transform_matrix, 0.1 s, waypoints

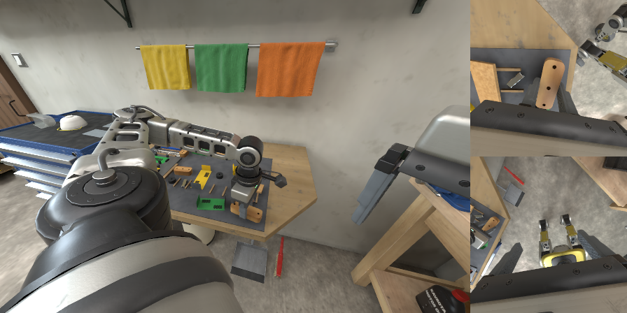R 278 29 282, 0 0 -100, 0 -100 0, 110. L 299 322 34, 0 0 -100, -87 -48 0, 33. Base. Head 56 32. Camera 90 74 433, 47 70 -54, 83 -56 0
right matrix: 1.000 0.000 0.000 0.278 0.000 -1.000 -0.001 0.029 0.000 0.001 -1.000 0.282; gripper: 0.110
left matrix: 0.484 -0.875 -0.004 0.299 -0.875 -0.484 0.002 0.322 -0.003 0.002 -1.000 0.034; gripper: 0.033
base: 0.000 0.000 0.000
head: 0.977 0.566

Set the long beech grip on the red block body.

right matrix: 1.000 0.000 0.000 0.278 0.000 -1.000 0.000 0.028 0.000 0.000 -1.000 0.282
left matrix: 0.485 -0.874 -0.005 0.299 -0.874 -0.485 -0.005 0.322 0.002 0.006 -1.000 0.054; gripper: 0.000
head: 0.972 0.568
